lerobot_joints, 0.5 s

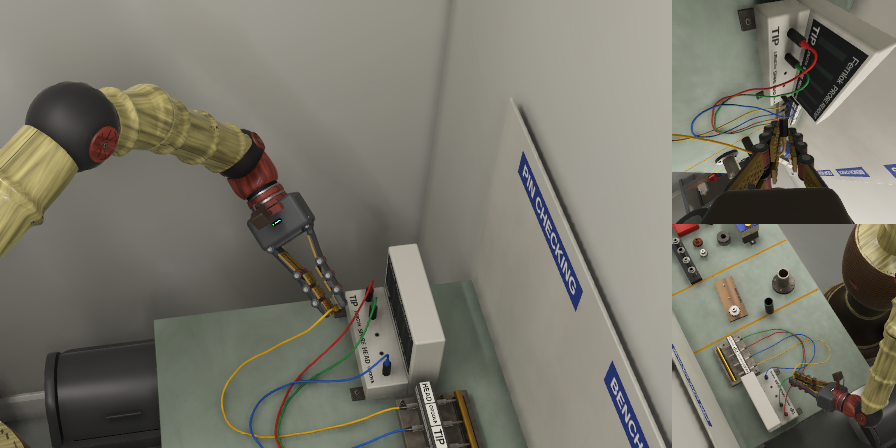R joints -38 44 22 73 -58 77 -2, 663 197 151, 32 -80 -51, 84 0 54, 12. Torso joints 297. Camera 355 -683 1400, 22 62 -75, 95 -31 3
{"j1.pos": -37.5, "j2.pos": 44.1, "j3.pos": 21.8, "j4.pos": 73.0, "j5.pos": -58.5, "j6.pos": 76.5, "j7.pos": -1.7, "grip.pos": 9, "t1.pos": 297.3}

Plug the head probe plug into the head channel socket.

{"j1.pos": -37.5, "j2.pos": 45.4, "j3.pos": 24.5, "j4.pos": 76.4, "j5.pos": -74.6, "j6.pos": 77.3, "j7.pos": -7.9, "grip.pos": 0, "t1.pos": 297.3}
